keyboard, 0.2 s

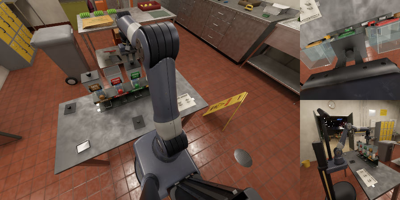R -120 409 570, 0 100 0, -91 0 -41, 25. Base. Head -24 56. Camera 751, 0 83 56, 100 0 0

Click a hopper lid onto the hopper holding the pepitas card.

> f8 s1 x8
